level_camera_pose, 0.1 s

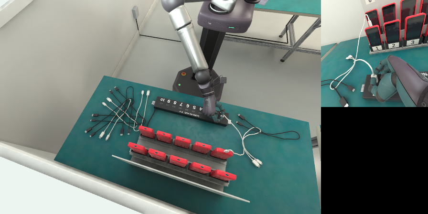R 275 707 288, 70 63 -35, -48 5 -88, 0, tips 20 36 106, 19 54 108, 7 46 63, -10 43 56, -22 42 51. Base. Camera 754, -5 89 45, 100 6 0
R569677322570563465452505412000t500500500i500500500m500500500r500500500l500500500 B500500500

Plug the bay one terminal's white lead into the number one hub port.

R569678322569565467452507413000t501519488i504482487
